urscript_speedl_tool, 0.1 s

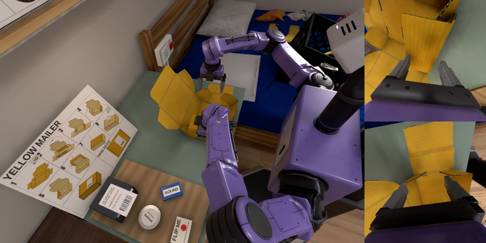R 75 647 677, -1 100 0, 95 1 -32, 94. L 12 661 461, -23 86 45, -30 38 -88, 73. Base. Camera 751, -8 80 60, 100 10 0

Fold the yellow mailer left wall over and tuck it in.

speedl(in_tool([0.001, 0.068, 0.030, -0.16, -0.01, -0.01]), a=5) # right
rq_move(0) # right
speedl(in_tool([0.000, 0.000, 0.000, 0.00, 0.00, 0.00]), a=5) # left
rq_move(57) # left
set_base([0.000, 0.000, 0.00])
